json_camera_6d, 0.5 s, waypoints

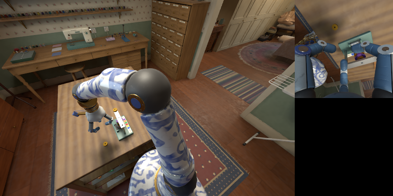R -253 150 620, 0 70 72, 40 -66 64, 38, tips 0 -27 133, 23 13 132, -23 14 132. Base. Camera 720, 0 -70 -72
{"arm": {"position": [-0.253, 0.150, 0.620], "rotation": [-0.916, -0.285, 0.281, 0.400, -0.658, 0.638], "gripper": 0.038, "thumb": [0.000, -0.027, 0.133], "index": [0.023, 0.013, 0.132], "middle": [-0.023, 0.014, 0.132]}, "base": [0.000, 0.000, 0.000]}

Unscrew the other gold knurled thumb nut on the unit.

{"arm": {"position": [-0.211, 0.053, 0.704], "rotation": [-0.698, -0.512, 0.501, 0.716, -0.505, 0.482], "gripper": 0.038, "thumb": [0.000, -0.027, 0.133], "index": [0.023, 0.013, 0.132], "middle": [-0.024, 0.013, 0.132]}, "base": [0.000, 0.000, 0.000]}
